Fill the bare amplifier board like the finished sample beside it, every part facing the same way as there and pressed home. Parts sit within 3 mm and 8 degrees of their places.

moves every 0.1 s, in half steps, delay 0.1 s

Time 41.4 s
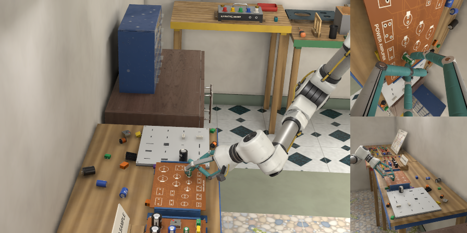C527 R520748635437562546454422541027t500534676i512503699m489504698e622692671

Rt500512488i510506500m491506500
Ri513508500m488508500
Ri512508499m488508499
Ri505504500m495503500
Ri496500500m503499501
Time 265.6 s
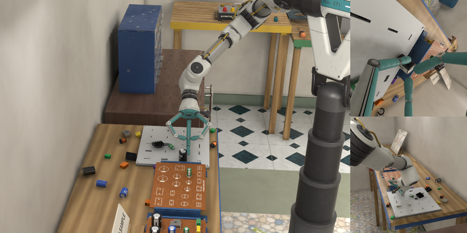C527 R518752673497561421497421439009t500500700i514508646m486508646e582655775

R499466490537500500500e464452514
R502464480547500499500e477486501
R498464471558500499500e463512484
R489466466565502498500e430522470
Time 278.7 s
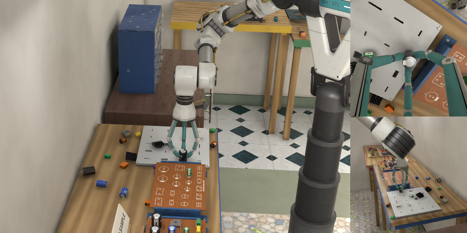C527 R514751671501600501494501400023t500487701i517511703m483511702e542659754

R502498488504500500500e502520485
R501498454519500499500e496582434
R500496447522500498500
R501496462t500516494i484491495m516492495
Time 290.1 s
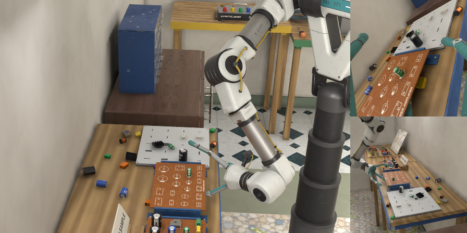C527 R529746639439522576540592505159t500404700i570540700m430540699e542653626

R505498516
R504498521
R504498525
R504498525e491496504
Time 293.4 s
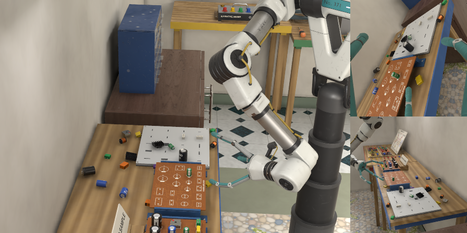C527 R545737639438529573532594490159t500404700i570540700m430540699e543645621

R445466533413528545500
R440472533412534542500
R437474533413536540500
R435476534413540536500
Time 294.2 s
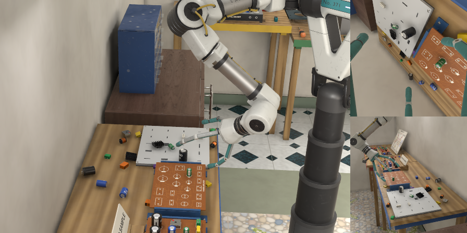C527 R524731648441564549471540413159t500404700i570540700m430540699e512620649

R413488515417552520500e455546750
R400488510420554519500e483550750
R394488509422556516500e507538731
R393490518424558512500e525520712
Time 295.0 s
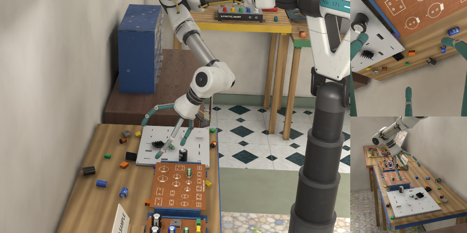C527 R492730653450585514419460456159t500404700i570540700m430540699e507626721

R454498561423566491500
R463500557426568485500
R463502553426570481500
R452504544429570476500
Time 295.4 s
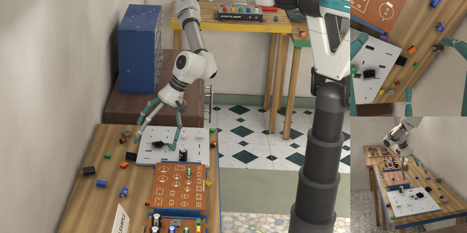C527 R483730662455589493411456511159t500404700i570540700m430540699e519621746

R439506539429568471500
R432508535432568466500
R428508533431568463500
R431510532434566458500
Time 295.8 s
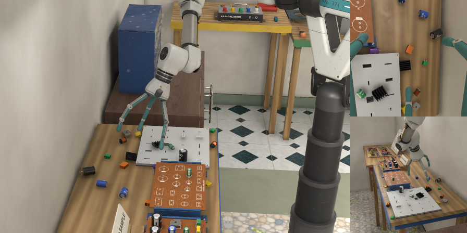C527 R474732668463589472421485559159t500404700i570540700m430540699e528616758

R437512531438564456500
R447508525450552462500
R461506517463538472500
R471504511473528478500
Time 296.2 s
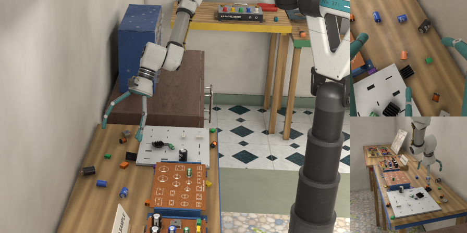C527 R463734672470583453450528582159t500404700i570540700m430540699e530615760

R478506511479524481500
R481506510479522481500
R483508509481522480500
R487508506481520480500
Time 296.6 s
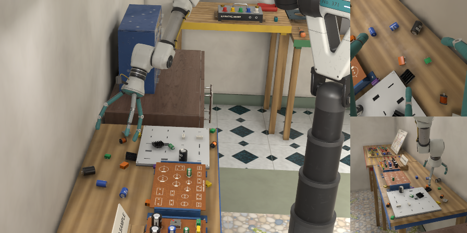C527 R457735674473579445468546583159t500404700i570540700m430540699e529615759

R489506503482520478500
R490504501481520478500
R488504500481518478500
R488504500481518478500
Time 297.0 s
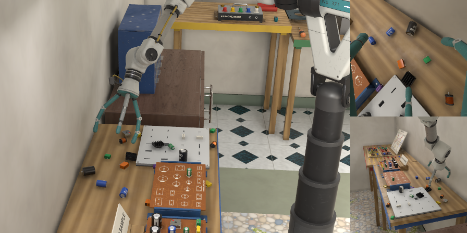C527 R454737676475576440484558580159t500404700i570540700m430540699e526616756

R486502501481518478500
R486504504481518478500
R485504506481518478500
R485506506481518478500
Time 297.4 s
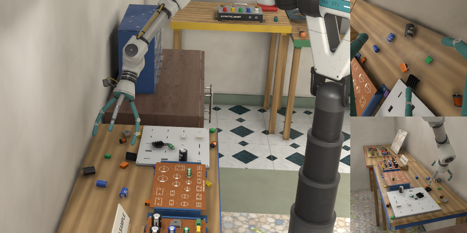C527 R451739676478572434501568573159t500404700i570540700m430540699e523619753

R484510505482516478500
R482524508488512484500
R483532509
R490524506
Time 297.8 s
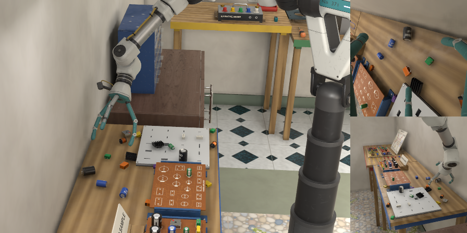C527 R448741676480567428516574565159t500404700i570540700m430540699e522624750

hold
R502500501
hold
hold
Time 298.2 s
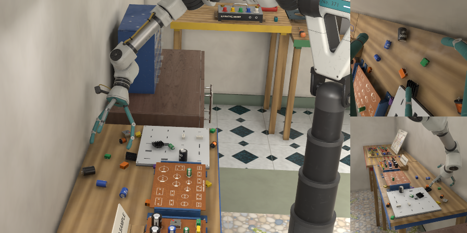C527 R446744677480567428518575564159t500404700i570540700m430540699e521628748

Rt500502500i496498500m504498500
Rt500505500i481489502m521488502
Rt500523505i476486503m524486503
Rt500528506i476486502m524486501
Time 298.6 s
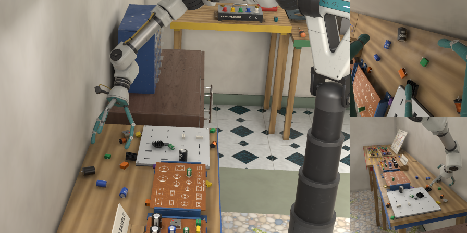C527 R446744678480567428518574564138t500408700i558534701m443533700e521628748

Rt500528505i476486499m524486499
Rt500528502i476486498m522487498
Rt500528500i480488497m519489499
Rt500528499m511493499
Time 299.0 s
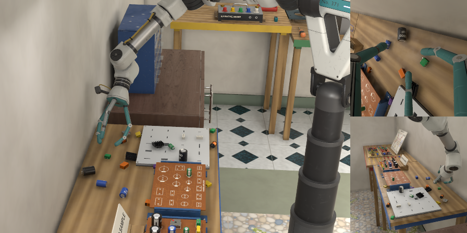C527 R446744677480567428518574564064t500448706i527516701m472516700e521628748

Rt500528497i495497499
Rt500527495m502499500
Rt500527493
Rt500526491
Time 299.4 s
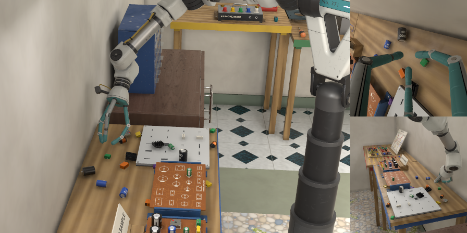C527 R446744677480567428518574564027t500485702i519511699m480511700e521628748

Rt500525490
Rt500521489
hold
hold
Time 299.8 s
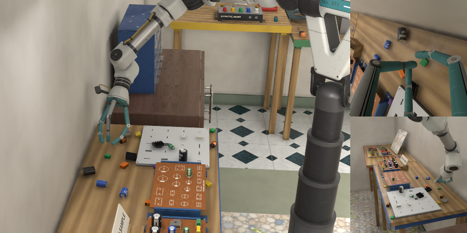C527 R446744678480567428518574564028t500516689i519511699m481511700e521628748

R504494498
hold
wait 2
R504490500
Re503510502
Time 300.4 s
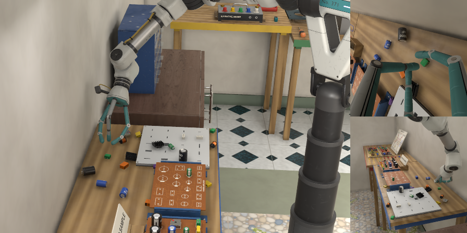C527 R446744677480567428518574564030t500519687i519511699m481511700e521628748

R502512501
R502542501e502556480
R503564499e502574471
R504568500e505578471
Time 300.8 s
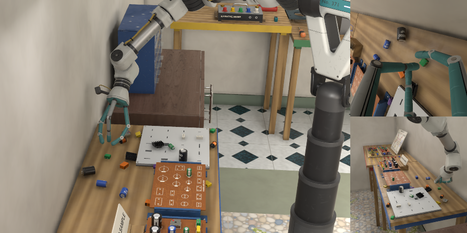C527 R446746677480567428518574564030t500519687i519511699m481511700e522631748

R503556502e503566470
R503538502e504550477
R504520500e504536484
R504510498e506526490
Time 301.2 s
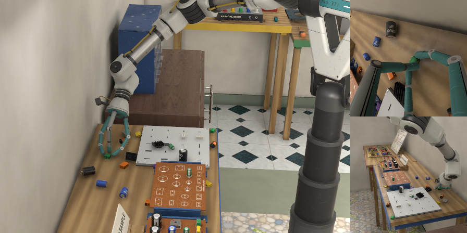C527 R446757678481567428518575564030t500519687i519511699m481511700e523641744

R503502499
hold
hold
Ri501501500m501501500
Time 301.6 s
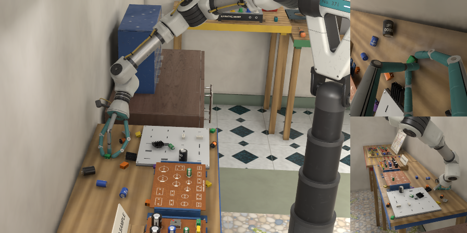C527 R446758678480567428518574564029t500519687i519511699m481510700e523643744

Rm501502500
Ri502502501m502503499
Ri479488493m523489492
Ri478488492m521488492
Ri481490492m517490493
Ri483499494m516499495
Ri484502495
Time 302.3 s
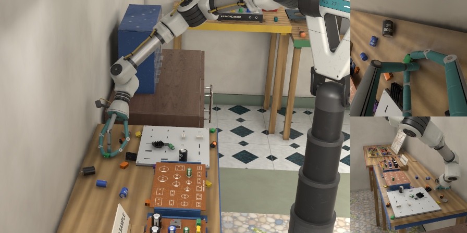C527 R446759678480567428518574564019t500519687i514502697m486503697e523643743

hold
Ri484500495
Ri483498495m516498495
hold
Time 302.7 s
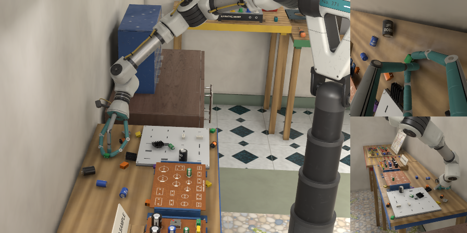C527 R446759678480567428518574564019t500519687i515504697m487505697e523643744

hold
R510480499502496504500
R516464495507488508500e506480522
R524454490515470522500e508474530
R529454485521450535500
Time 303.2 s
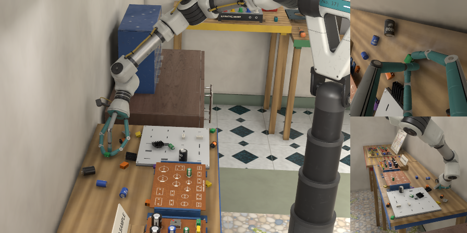C527 R447757677481567429515574566019t500519687i515504697m487504697e524641745

R536458481525432544500
R542460478527420550500
R551464476526412551500
R556468474524408551500
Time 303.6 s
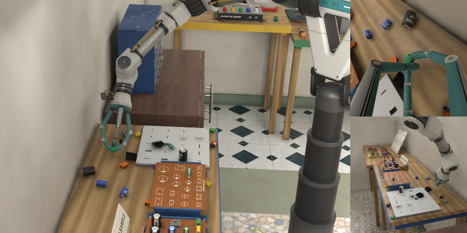C527 R453750675489573433474563573019t500519687i515504697m487504697e525634750

R559472473521406549500
R560474472519404548500
R562478471515402543500
R562478471511402541500
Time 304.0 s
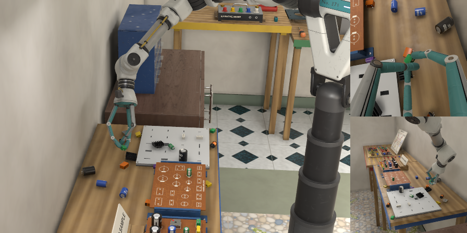C527 R463746671501581441423538551019t500519687i515504697m487504697e525630752

R565482470506402538500
R565484470503400536500
R568486469499398534500
R568486469497398530500
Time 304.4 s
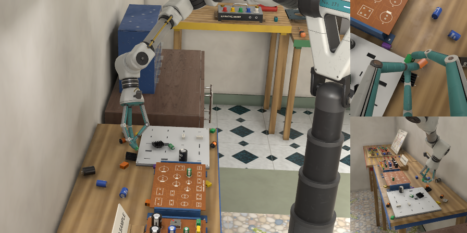C527 R474744667514585449401515499019t500519687i515504697m487504697e524629751

R569488468493398528500e490516481
R569490468490396526500
R568490469484396523500
R568492469482396520500
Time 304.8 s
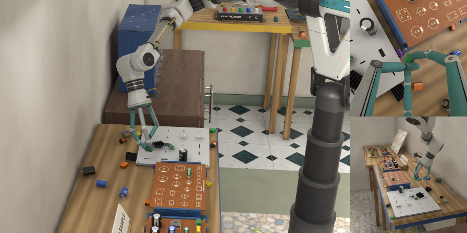C527 R486742662526587459418497442019t500519687i515504697m487504697e523631749

R568494469478396518500
R566496468476396514500
R566498468473398512500
R565498470467398509500
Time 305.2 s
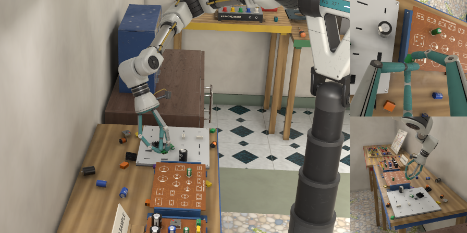C527 R498742658539587469468481407019t500519687i515504697m487504697e521637745

R562500471464398507500
R562502471461398503500e490538457
R561504473459400500500e490538453
R560506472455402498500
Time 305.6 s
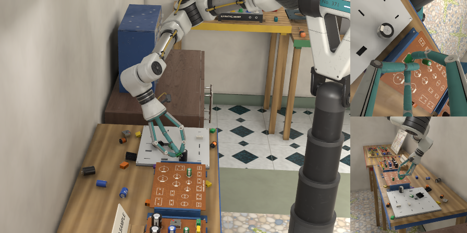C527 R509742653551583479526462411019t500519687i515504697m487504697e520643738

R556508474450404495500
R553508475449406492500
R544510479450416490500
R538512482455428490500
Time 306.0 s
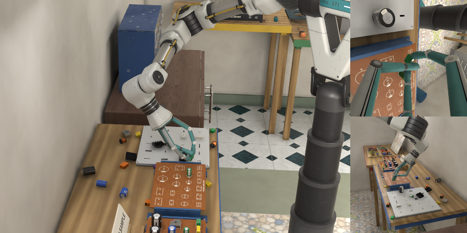C527 R520743649562578489565441452019t500519687i515504697m487504697e519650730

R530516487465446492500
R524518490475464495500
R517514494486480497500
hold
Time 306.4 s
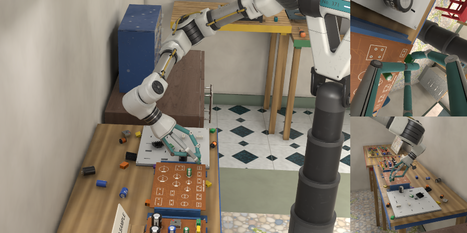C527 R525745647569572496572431491019t500519687i515504697m487504697e519656723

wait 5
R502498501
hold
hold
R500504500
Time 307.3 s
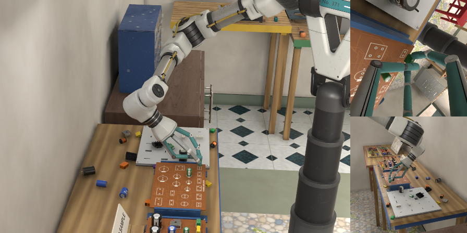C527 R526747647570572496572430496019t500519687i515504697m487504697e519657722

R501510498502500501500
R501512498
R503510499
R502504504
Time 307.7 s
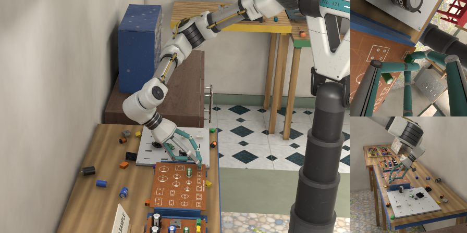C527 R526748647569572497572430496019t500519687i515504697m487505697e520658721

R503502506
R504500509
R504500509
hold
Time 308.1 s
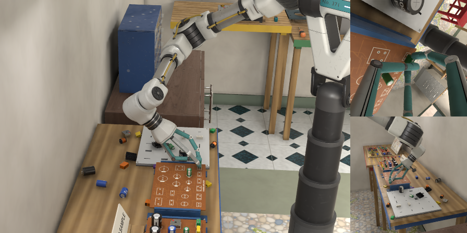C527 R526749648569572497572431496020t500519687i514505697m486505697e520658721

hold
R503500499
R500502496
hold
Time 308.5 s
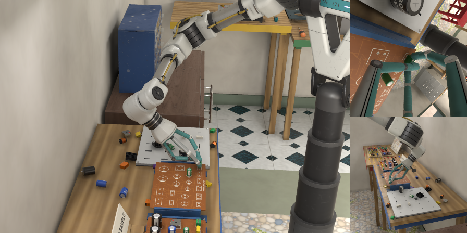C527 R526749648569572497572431496020t500519687i513505697m486506697e520658722

R502504497
hold
hold
hold
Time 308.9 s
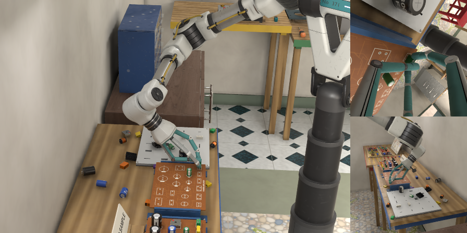C527 R525749647569572497572431496020t500519687i514506698m486506697e520659721

R503504499
R501506498
R503508499
R503510499
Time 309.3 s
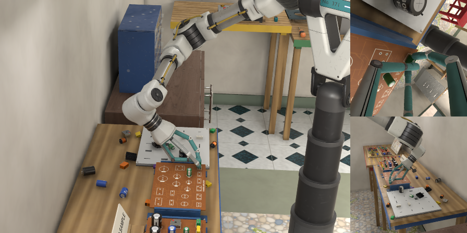C527 R525750647569572497572430496020t500519687i514506698m486507697e520659721

hold
hold
hold
R507496499
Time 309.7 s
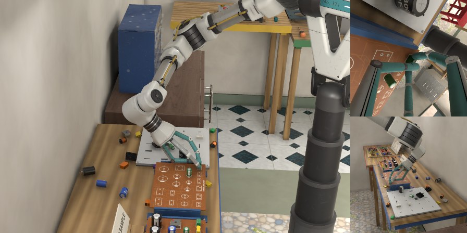C527 R525751647570572497572430496021t500519687i514507698m487507697e520659720

R510490499
R510490499
R507492499
hold
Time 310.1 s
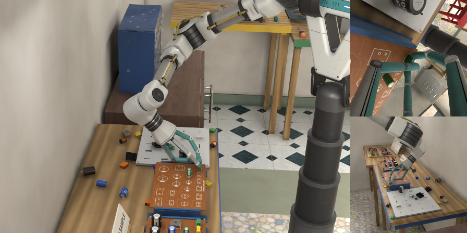C527 R526750647569572497572431496019t500519687i514504697m486505697e520659721

hold
Rt500513491i510506500m488507500
Rt500521484i513508499m488507499
Rt500520484m489507498
Rt500514486i509506501m492506500
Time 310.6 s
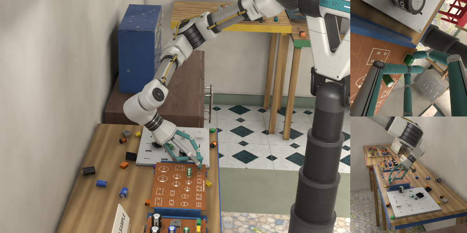C527 R526750647569572497572431496038t500531678i520508697m479509697e520659721

Ri500502502m499503502
Ri497501502m502501503
hold
Ri497500501m503499501
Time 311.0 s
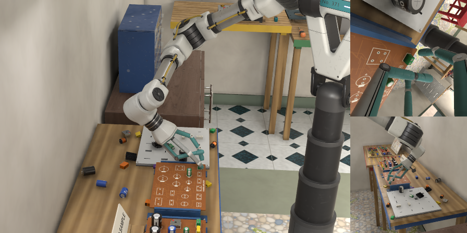C527 R526750647569572497572431496057t500545664i526513699m474514698e520659721

Rm501500501
hold
hold
R505482498497500505500
R510466499493498512500
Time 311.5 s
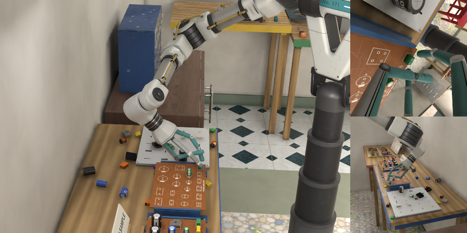C527 R526750647569572497572431496053t500545664i523513699m476513699e520659721

R514458499485492526500
R522460501477488540500
R531466499471482550500e509436586
R537472496469480558500
